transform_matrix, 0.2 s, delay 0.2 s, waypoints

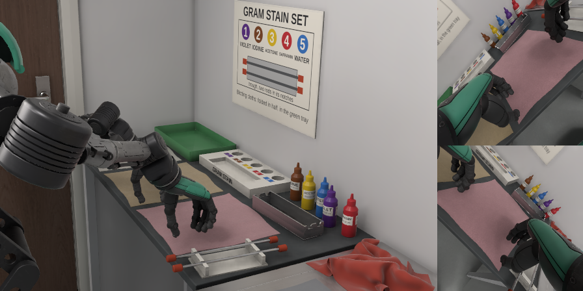R 413 -229 897, 0 0 -100, 97 26 1, 36, tips 15 22 124, 21 72 125, 4 73 125, -12 74 122, -27 76 109. L 410 -34 890, 0 1 -100, -97 22 0, 36, tips 15 -22 124, 21 -72 125, 4 -74 125, -12 -74 122, -27 -76 109. Base. Camera -12 -1218 1422, 43 85 -31, 90 -45 1
right matrix: -0.258 0.966 0.005 0.413 0.966 0.258 0.004 -0.229 0.003 0.006 -1.000 0.897; gripper: 0.036; thumb: 0.015 0.022 0.124; index: 0.021 0.072 0.125; middle: 0.004 0.073 0.125; ring: -0.012 0.074 0.122; little: -0.027 0.076 0.109
left matrix: -0.223 -0.975 -0.001 0.410 -0.975 0.223 0.011 -0.034 -0.010 0.003 -1.000 0.890; gripper: 0.036; thumb: 0.015 -0.022 0.124; index: 0.021 -0.072 0.125; middle: 0.004 -0.074 0.125; ring: -0.012 -0.074 0.122; little: -0.027 -0.076 0.109
base: 0.000 0.000 0.000

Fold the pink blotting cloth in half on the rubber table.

right matrix: -0.253 0.967 0.003 0.413 0.967 0.253 0.001 -0.229 0.000 0.004 -1.000 0.889; gripper: 0.038; thumb: 0.015 0.021 0.125; index: 0.022 0.074 0.125; middle: 0.004 0.074 0.126
left matrix: -0.223 -0.975 -0.001 0.410 -0.975 0.223 0.011 -0.034 -0.010 0.003 -1.000 0.886; gripper: 0.038; thumb: 0.015 -0.020 0.124; index: 0.021 -0.074 0.125
